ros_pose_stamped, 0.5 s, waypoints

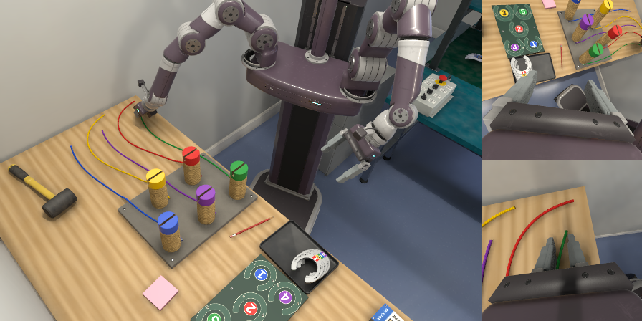R 246 -634 828, -20 -61 -76, -95 31 0, 26. L 438 207 1139, 33 -52 -79, -73 -67 14, 94. Base. Camera 1209 225 1941, -62 -24 -75, -42 90 5
right_pose: {position: {x: 0.2462, y: -0.6341, z: 0.8283}, orientation: {x: 0.550, y: -0.761, z: 0.201, w: 0.278}}
right_gripper: {position: 0.0262}
left_pose: {position: {x: 0.4381, y: 0.2065, z: 1.1386}, orientation: {x: 0.876, y: -0.357, z: 0.263, w: 0.188}}
left_gripper: {position: 0.0940}
base: {forward: 0.0000, left: 0.0000, turn_left: 0.000}

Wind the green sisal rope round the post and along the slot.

right_pose: {position: {x: 0.2461, y: -0.6329, z: 0.8161}, orientation: {x: 0.550, y: -0.761, z: 0.201, w: 0.278}}
left_pose: {position: {x: 0.4380, y: 0.2066, z: 1.1386}, orientation: {x: 0.876, y: -0.357, z: 0.263, w: 0.188}}
base: {forward: -0.0001, left: -0.0001, turn_left: 0.000}
